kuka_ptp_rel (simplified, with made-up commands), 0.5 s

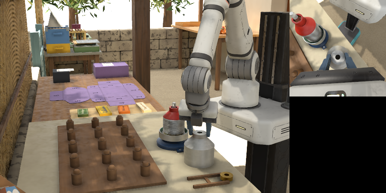R joints -28 32 112 -7 65 -8, 411 159 95, -38 -32 -87, -66 76 0, 44. Torso joints 509. Camera 1128 961 511, -52 -81 -27, -84 54 -1

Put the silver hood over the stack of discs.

PTP_REL {A1 3.99, A2 -11.39, A3 1.26, A4 -1.59, A5 9.67, A6 -4.18}
GRIP(32.6)
